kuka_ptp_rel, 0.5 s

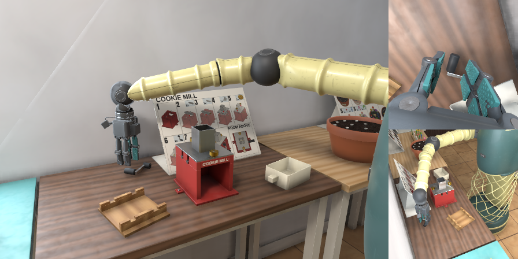R joints 97 -1 69 52 109 78 21, 919 158 65, 0 0 -100, 47 -88 0, 42. Torso joints 583. Base. Camera 58 620 469, 71 -64 -30, -67 -74 -1

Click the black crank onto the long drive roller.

PTP_REL {A1 -2.30, A2 -0.19, A3 -0.96, A4 -0.20, A5 -1.12, A6 -2.17, A7 0.15}
